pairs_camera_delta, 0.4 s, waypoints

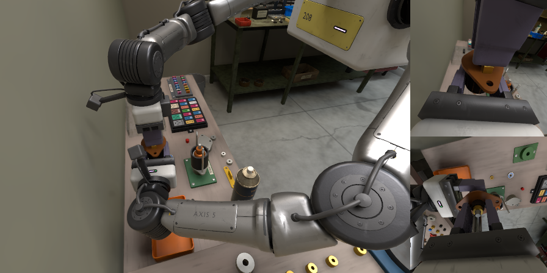R -123 -4 467, -3 73 69, -27 -67 69, 29. L -127 36 508, -15 -68 71, 99 -8 13, 43. Base. Camera 591, 3 -73 -69

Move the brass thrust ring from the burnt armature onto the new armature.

R: position x=+0 y=+3 z=+3 rotation rx=+0.0 ry=-0.1 rz=+0.0 | L: position x=+0 y=-1 z=+0 rotation rx=+0.0 ry=-0.1 rz=+0.0 grip=-10
